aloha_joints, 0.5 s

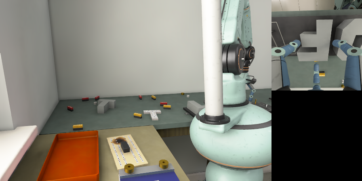R joints 84 26 131 19 23 -127, 17 -368 66, 0 0 -100, 90 44 0, 99, tips 0 -58 147, 50 28 147, -50 27 147. Torso joints 280. Base. Camera -327 775 381, 70 -67 -25, -70 -72 0
[1.460, 0.456, 2.281, 0.326, 0.408, -2.213, 0.69, 0.000, -0.058, 0.147, 0.050, 0.028, 0.147, -0.050, 0.027, 0.147, 0.280, 0.000, 0.000, 0.000]

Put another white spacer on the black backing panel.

[1.448, 0.415, 2.286, 0.301, 0.441, -2.173, 0.57, 0.000, -0.045, 0.147, 0.039, 0.023, 0.147, -0.039, 0.023, 0.147, 0.280, 0.000, 0.000, 0.000]
